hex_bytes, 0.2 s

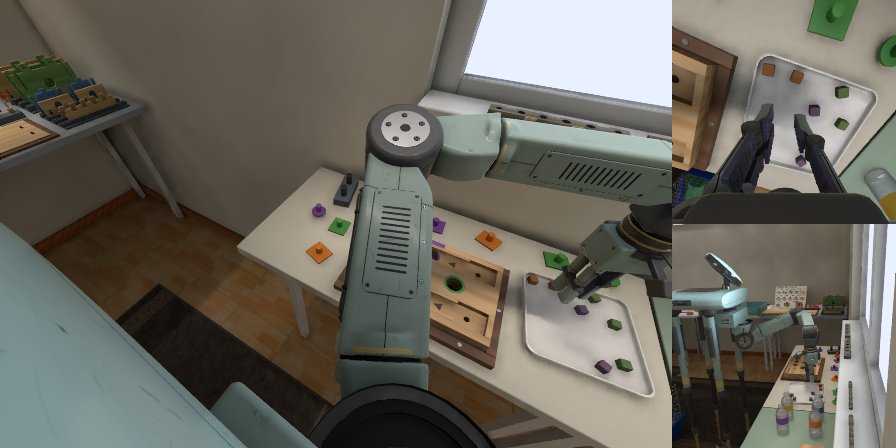R 441 441 248, 0 100 0, 99 0 -11, 25. Base. Camera 514, 0 73 68, 100 0 0

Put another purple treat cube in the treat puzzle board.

79B9B08968007FC77ECB7800800800
